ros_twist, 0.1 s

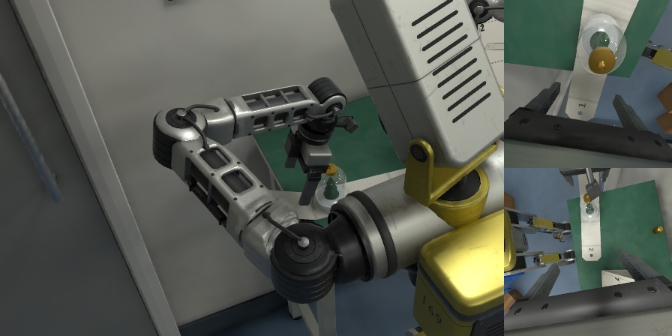R 342 -172 214, 0 42 -91, 100 0 0, 110. L 382 89 89, 6 31 -95, -99 17 -1, 98. Base. Camera -425 404 1024, 68 -19 -71, -38 -92 -12

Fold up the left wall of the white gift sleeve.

right_twist: {linear: {x: 0.000, y: 0.000, z: 0.000}, angular: {x: 0.00, y: 0.00, z: 0.00}}
right_gripper: {position: 0.110}
left_twist: {linear: {x: 0.000, y: 0.000, z: 0.000}, angular: {x: 0.00, y: 0.00, z: 0.00}}
left_gripper: {position: 0.098}
cmd_vel: {linear: {x: 0.000, y: 0.000}, angular: {z: 0.00}}
